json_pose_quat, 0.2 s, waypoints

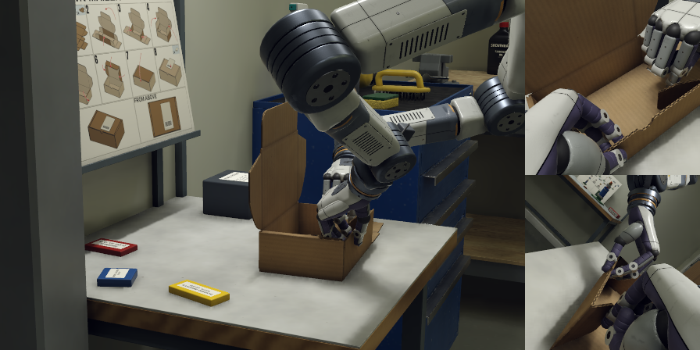R 413 -61 46, -9 45 -89, -27 85 46, 0, tips 21 44 80, 17 50 125, 6 43 74, -10 40 66, -22 39 60. L 370 56 55, -9 -39 -92, -99 16 3, 0, tips 16 -40 124, 22 -54 125, 4 -50 125, -12 -47 121, -26 -49 109. Base. Camera -64 1410 477, 40 -89 -22, -91 -41 1
{"right": {"position": [0.413, -0.061, 0.046], "rotation": [0.011, 0.141, -0.961, -0.238], "gripper": 0.000, "thumb": [0.021, 0.044, 0.080], "index": [0.017, 0.050, 0.125], "middle": [0.006, 0.043, 0.074], "ring": [-0.010, 0.040, 0.066], "little": [-0.022, 0.039, 0.060]}, "left": {"position": [0.370, 0.056, 0.055], "rotation": [0.164, 0.635, -0.745, 0.123], "gripper": 0.000, "thumb": [0.016, -0.040, 0.124], "index": [0.022, -0.054, 0.125], "middle": [0.004, -0.050, 0.125], "ring": [-0.012, -0.047, 0.121], "little": [-0.026, -0.049, 0.109]}, "base": [0.000, 0.000, 0.000]}

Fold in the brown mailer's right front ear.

{"right": {"position": [0.439, -0.090, 0.060], "rotation": [-0.004, 0.068, -0.959, -0.276], "thumb": [0.021, 0.045, 0.080], "index": [0.016, 0.050, 0.125], "little": [-0.022, 0.038, 0.060]}, "left": {"position": [0.368, 0.056, 0.050], "rotation": [0.169, 0.636, -0.743, 0.121], "thumb": [0.014, -0.067, 0.111], "index": [0.020, -0.041, 0.120], "middle": [0.005, -0.042, 0.120], "ring": [-0.012, -0.045, 0.120], "little": [-0.031, -0.049, 0.109]}}
